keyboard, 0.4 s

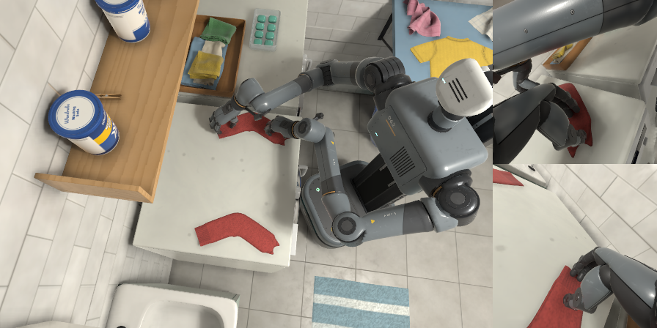R -87 1224 588, -5 100 -1, -93 -5 -35, 36, tips 17 21 124, 26 73 125, 6 73 125, -15 73 121. L 132 1225 570, -4 100 3, 81 5 -58, 35, tips 17 -21 123, 26 -72 125, 6 -72 124, -15 -73 121. Base. Camera 2095, 0 94 33, 100 0 0

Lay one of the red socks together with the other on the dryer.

R> d1 f3 l1 x7 thumb 1 6 -2 index -1 -4 -1 middle 0 -1 -1 ring 0 -6 0 L> a1 f1 w1 x6 thumb 0 -6 -1 index -1 5 -1 middle 0 1 0 ring 0 6 0
